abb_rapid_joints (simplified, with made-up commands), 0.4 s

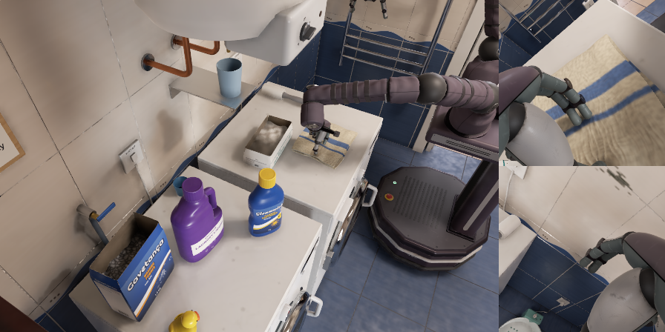R joints -31 20 19 92 -52 65 63, 562 51 1223, 0 0 -100, 100 0 0, 114, tips 15 -25 137, 23 109 141, 6 109 141, -9 32 70, -22 32 63. L joints 54 46 38 64 -11 84 -111, 535 517 879, 0 1 -100, -1 100 1, 52, tips 15 -9 139, 24 -76 141, 6 -76 140, -9 -32 70, -22 -32 62. Torso joints 506. Camera 244 1578 1899, 34 -59 -73, -87 -50 0
T_ROB_R: MoveAbsJ [-31.3,20.3,18.5,92.3,-52.0,64.7,63.3], v10, fine, tool0;
T_ROB_R: g_MoveTo 114.2;
T_ROB_R: Set_thumb [15.1,-24.7,137.3];
T_ROB_R: Set_index [23.2,109.1,140.7];
T_ROB_R: Set_middle [6.2,109.4,140.6];
T_ROB_R: Set_ring [-9.1,32.3,69.9];
T_ROB_R: Set_little [-22.3,32.0,63.0];
T_ROB_L: MoveAbsJ [53.6,45.8,38.4,64.1,-11.1,83.7,-111.0], v10, fine, tool0;
T_ROB_L: g_MoveTo 52.4;
T_ROB_L: Set_thumb [14.8,-8.5,139.4];
T_ROB_L: Set_index [23.6,-75.9,140.9];
T_ROB_L: Set_middle [6.0,-75.9,140.0];
T_ROB_L: Set_ring [-8.6,-32.1,70.2];
T_ROB_L: Set_little [-22.0,-31.5,62.5];
Set_torso [506.3];

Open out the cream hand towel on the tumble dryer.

T_ROB_R: Set_thumb [15.1,-24.4,137.4];
T_ROB_R: Set_index [23.1,109.2,140.6];
T_ROB_R: Set_middle [5.9,109.5,140.6];
T_ROB_R: Set_ring [-9.1,32.3,69.8];
T_ROB_R: Set_little [-22.3,32.0,62.9];
T_ROB_L: MoveAbsJ [53.5,46.4,38.2,64.0,-11.4,83.1,-111.3], v20, fine, tool0;
T_ROB_L: g_MoveTo 52.5;
T_ROB_L: Set_thumb [14.8,-8.7,139.4];
T_ROB_L: Set_middle [6.0,-75.8,140.0];
T_ROB_L: Set_ring [-8.6,-32.1,70.3];
T_ROB_L: Set_little [-22.1,-31.5,62.6];
